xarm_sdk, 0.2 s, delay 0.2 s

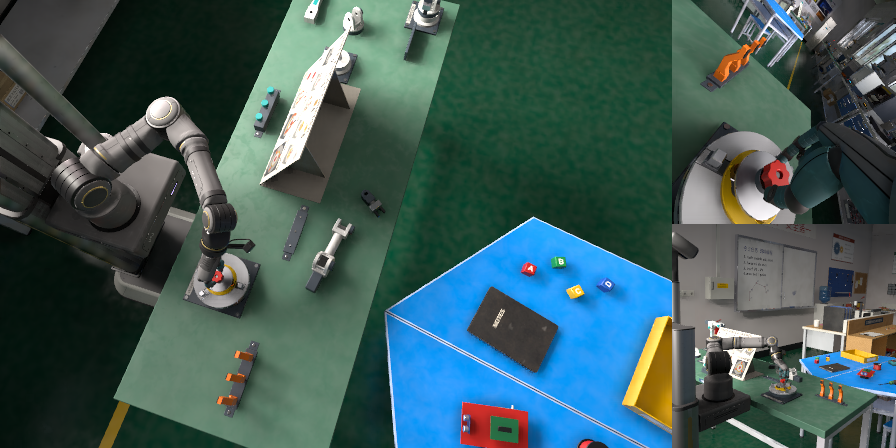R 415 -98 88, -1 -1 -100, -26 -96 1, 15, tips 9 20 104, 15 56 105, 6 38 53. Base. Camera 786 -223 1212, -10 30 -95, 95 30 0
arm.set_servo_cartesian([414.7, -98.3, 87.8, 179.3, 0.2, -15.2])
arm.set_gripper_position(154)
arm.move_thumb(9.3, 19.7, 104.0)
arm.move_index(14.7, 56.0, 105.2)
arm.move_middle(5.5, 37.8, 52.8)
base.move(0.0, 0.0, 0.0)

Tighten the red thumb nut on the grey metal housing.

arm.set_servo_cartesian([415.3, -98.2, 90.7, 179.3, 0.2, -10.4])
arm.set_gripper_position(208)
arm.move_thumb(9.0, 15.4, 103.1)
arm.move_index(12.8, 59.7, 104.6)
arm.move_middle(5.5, 37.6, 53.0)
base.move(0.1, -0.2, 0.0)
